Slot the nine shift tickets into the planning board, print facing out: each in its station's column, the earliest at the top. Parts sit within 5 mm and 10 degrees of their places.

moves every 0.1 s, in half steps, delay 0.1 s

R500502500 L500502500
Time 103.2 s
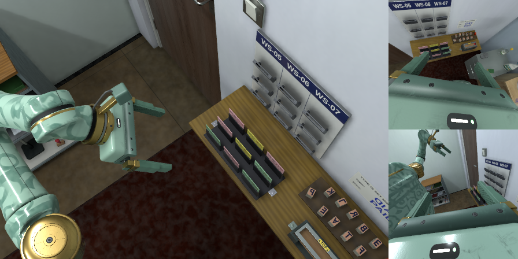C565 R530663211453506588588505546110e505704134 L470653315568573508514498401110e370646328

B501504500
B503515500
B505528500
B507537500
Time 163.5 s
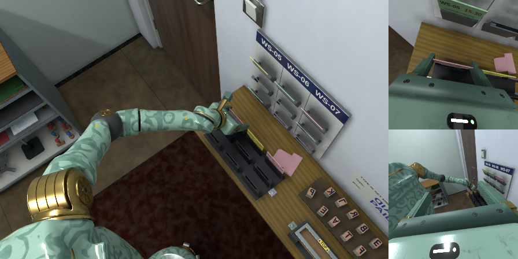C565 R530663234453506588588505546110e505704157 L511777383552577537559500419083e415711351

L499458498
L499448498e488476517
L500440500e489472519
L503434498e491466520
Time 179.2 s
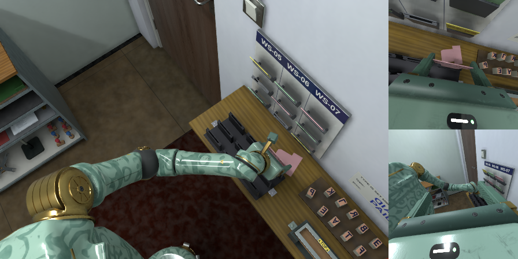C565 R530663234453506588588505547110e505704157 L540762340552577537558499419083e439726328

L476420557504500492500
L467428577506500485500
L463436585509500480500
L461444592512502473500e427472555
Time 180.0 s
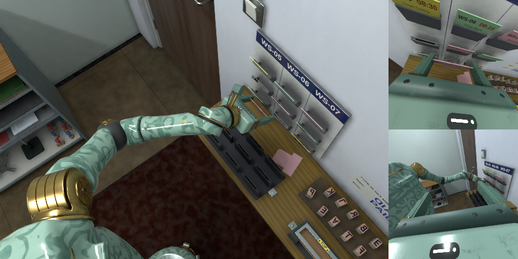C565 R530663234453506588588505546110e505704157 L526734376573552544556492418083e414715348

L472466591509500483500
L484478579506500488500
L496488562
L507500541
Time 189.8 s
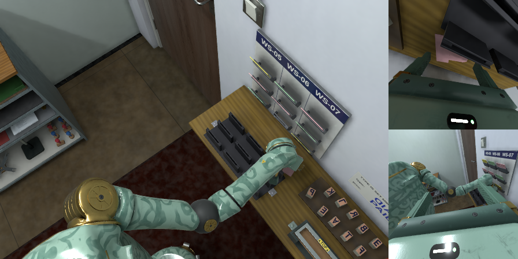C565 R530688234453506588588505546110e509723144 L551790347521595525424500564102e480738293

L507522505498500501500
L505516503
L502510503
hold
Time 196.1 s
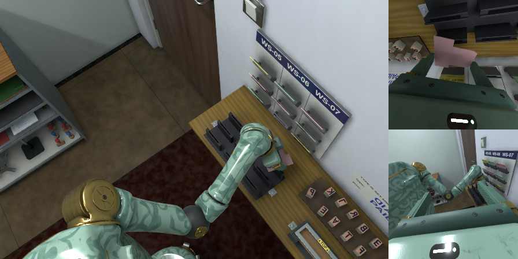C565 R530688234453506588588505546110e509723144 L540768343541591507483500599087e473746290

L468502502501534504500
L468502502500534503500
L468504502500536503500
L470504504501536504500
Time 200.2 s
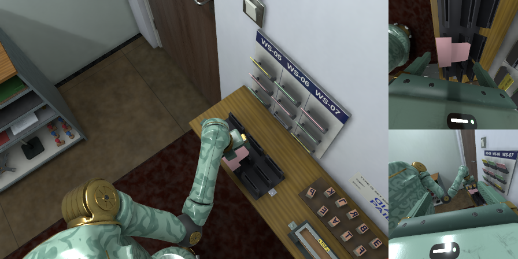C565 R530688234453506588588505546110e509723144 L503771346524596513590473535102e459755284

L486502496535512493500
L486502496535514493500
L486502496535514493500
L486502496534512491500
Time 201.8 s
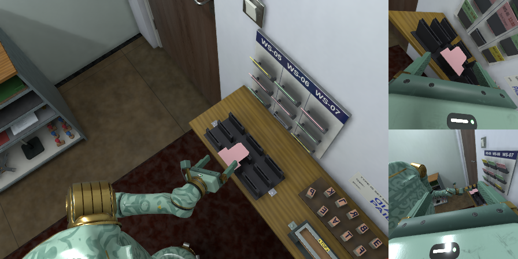C565 R530688234453506588588505546110e509723144 L494772343557536574580456460102e390758307

L493512495535514493500e478482530
L495512494537512491500e486486524
L495512494538512493500e493490521
L496512495536512494500e497492522
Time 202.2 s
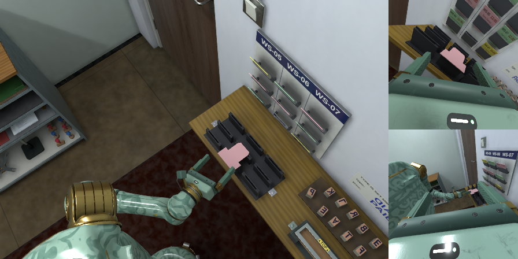C565 R530688234453506588588505546110e509723144 L493774342564516575574463444102e387755311

L498512497535512493500e503494523
L500512497537512491500
L500514497537512491500
L500516497535512493500
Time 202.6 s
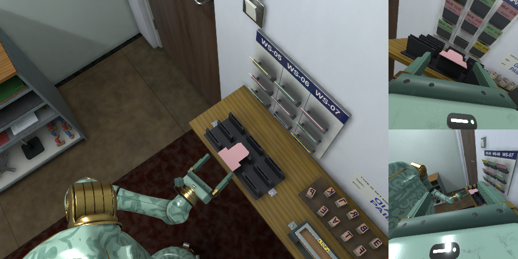C565 R530688234453506588588505546110e509723144 L492777340572490569566479428102e388754317

L504518499535512493500
L508520501533510494500
L510518503526508495500
L508514504518506496500
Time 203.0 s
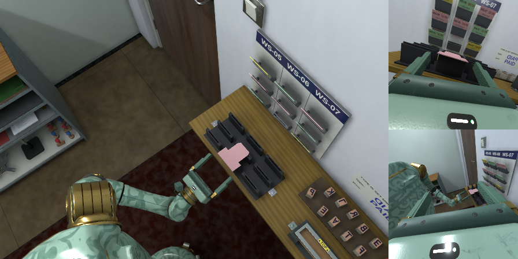C565 R530688234453506588588505546110e509723144 L493780340576472559559493420102e392755319

L504508502509504498500
hold
hold
hold
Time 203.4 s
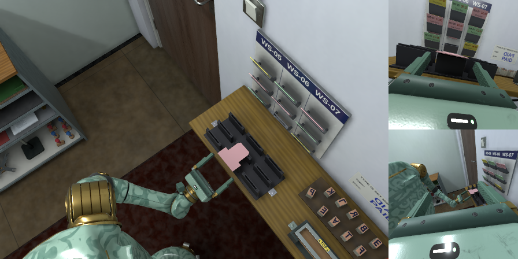C565 R530688234453506588588505546110e509723144 L495781340577466554557498418102e396756320

hold
L500502503
hold
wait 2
L504498505500498500496
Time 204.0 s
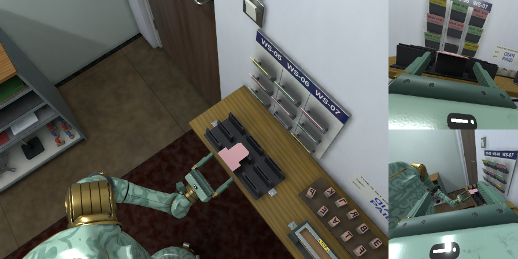C565 R530688234453506588588505546110e509723144 L495781340577466554557498418102e395756320

L510494510
L516492513502500499500
L516492513
L514492512
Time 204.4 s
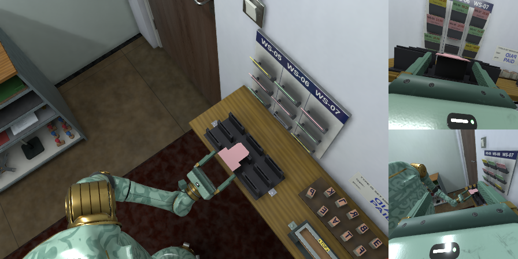C565 R530688234453506588588505546110e509723144 L497779343577466554557499418098e397756321

L513492510
L512494509500498500500
L509496508
L504498505
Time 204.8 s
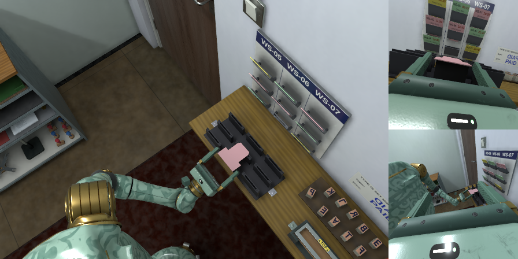C565 R530688234453506588588505546110e509723144 L500778345576466555558499418098e399756322

L501500502
hold
L500502500502500499482
hold
hold
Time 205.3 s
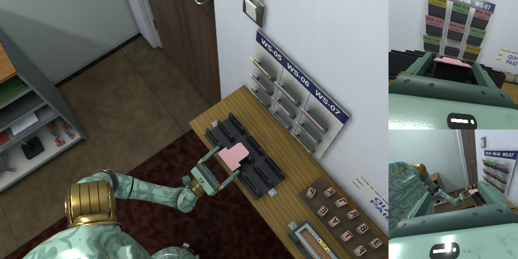C565 R530688234453506588588505546110e509723144 L500777345576465554558499418084e399756322

hold
hold
hold
L500490500497500502500
L500474500493500508500
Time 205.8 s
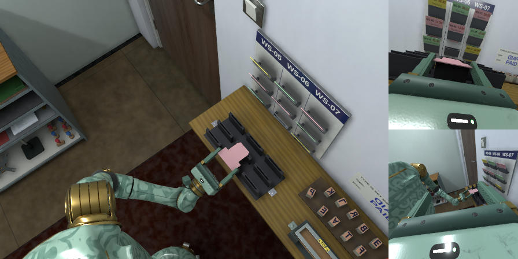C565 R530688234453506588588505546110e509723144 L500777345576465554558499418083e399756322

L502456503488502517500
L508444507483502524500
L513438507478504527500
L519442511477504529500e479462542
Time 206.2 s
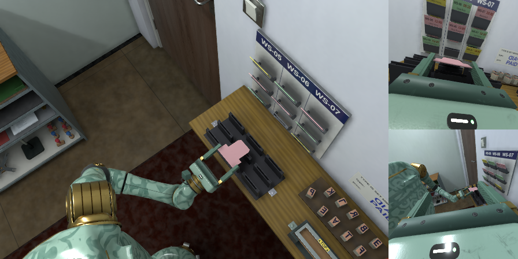C565 R530688234453506588588505546110e509723144 L501769346579478557558498418083e392751327

L525448516478504530500
L532454521478504530500
L540460525478504530500
L541470526476502531500
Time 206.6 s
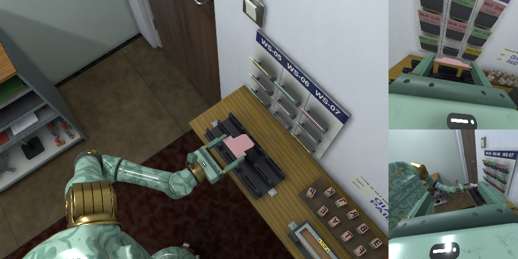C565 R530688234453506588588505546110e509723144 L507756351583508556556496417083e393743339

L544478529476502531500
L545484531476502531500
L546488532476502531500
L546492532475502533500
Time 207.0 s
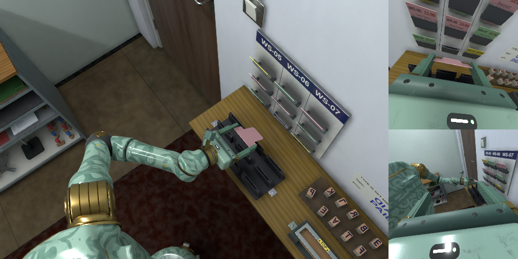C565 R530688234453506588588505546110e509723144 L516751356580532551556495417083e402737349

L546494532474502531500
L544496534475502530500
L546500535477502529500
L547502534480502526500
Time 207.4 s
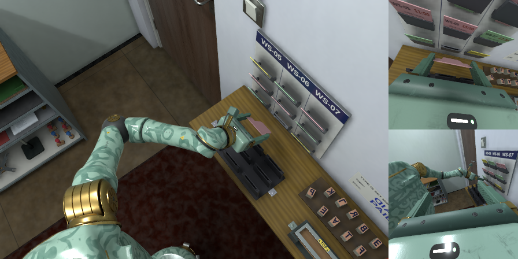C565 R530688234453506588588505546110e509723144 L526749363570557542555493417083e417729357

L544504529484502518500
L537506521490502510500e552504492
L526506517495500504500
L517506512498500501500
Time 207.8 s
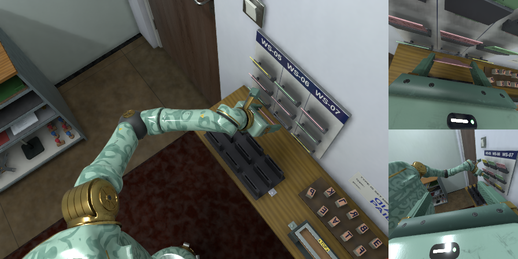C565 R530688234453506588588505546110e509723144 L536750370561572533555492417083e432728357

L508504507
hold
hold
hold
hold
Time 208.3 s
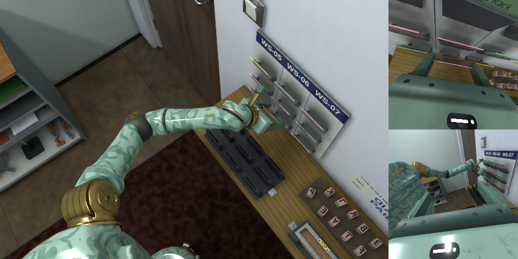C565 R530688234453506588588505546110e509723144 L538751371561572533555492417083e433728357

L507504505
L510506510
L510508510
L506510508
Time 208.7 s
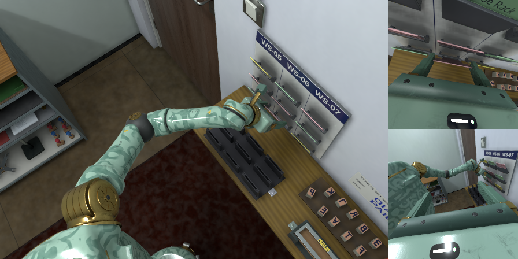C565 R530688234453506588588505546110e509723144 L540752373561572533555491417083e435728356

L502512509
L501512507502500499500
L504516505504498502500
L508522501508496504500
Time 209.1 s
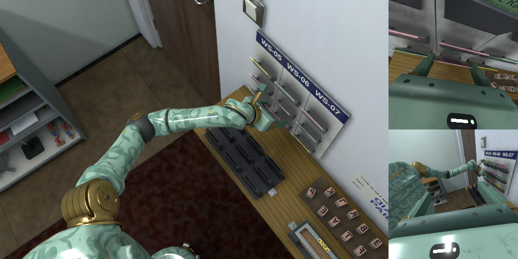C565 R530688234453506588588505546110e509723144 L540754374561572534555493417083e436729356

L514534502509496505500
L517542505508496504500
L516544508505496503500
L513540507
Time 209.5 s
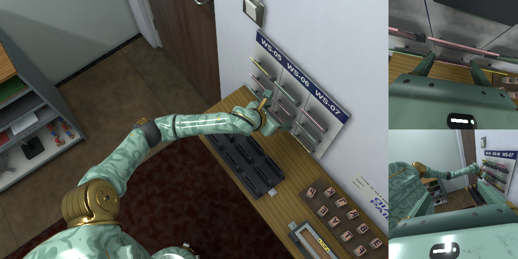C565 R530688234453506588588505546110e509723144 L544762374557572540558499418083e440732352

L509526505
hold
hold
hold
L500504500500500500511
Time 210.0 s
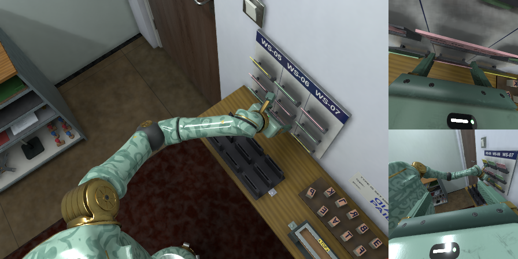C565 R530688234453506588588505546110e509723144 L545765375557572540558500419083e441733351

hold
hold
hold
L493498495
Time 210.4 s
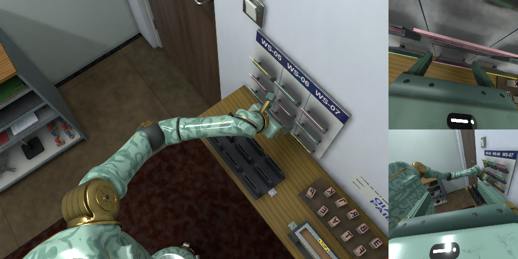C565 R530688234453506588588505546110e509723144 L545765375557572540558500419094e441733351

L486494488
L471488480
L453480466503500498500
L439474459507500492500e437500514
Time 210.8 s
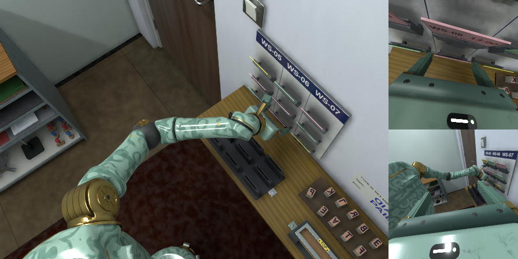C565 R530688234453506588588505546110e509723144 L539762371557571541558500419094e436733353

L436470454510500487500
L440470456512500486500
L449474461509502488500
L461482473505500493500
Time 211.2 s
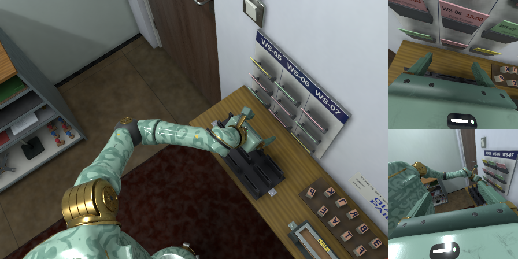C565 R530688234453506588588505546110e509723144 L527756362564562545558500418094e422732356

L474490483502500496500
L487496490
hold
hold
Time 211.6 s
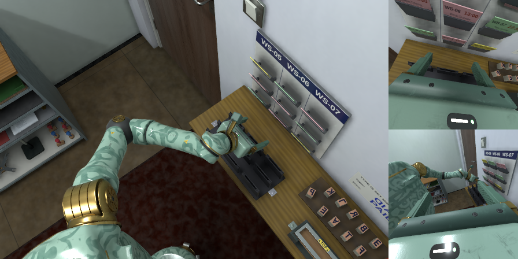C565 R530688234453506588588505546110e509723144 L523754360565561546558499419094e419731356

hold
L497502500
hold
hold
L500502500
